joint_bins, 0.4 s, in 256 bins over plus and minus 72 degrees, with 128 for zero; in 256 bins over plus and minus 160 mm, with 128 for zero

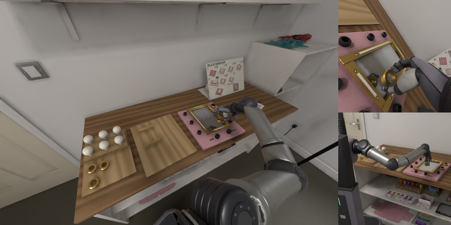R joints 126 122 73 84 -94 -69 -28, 287 -614 90, 0 -1 -100, 98 -18 0, 42, tips 13 11 105, 20 66 105, 6 65 106, -8 34 54. Torso joints 701. Base. Head -40 43. Camera 113 -56 599, 56 -47 -68, -64 -76 0

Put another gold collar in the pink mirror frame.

136 115 124 87 134 130 106 122 128 128 128 128 128 128 128 128 128 128 128 128 129 128 128 128 128 128
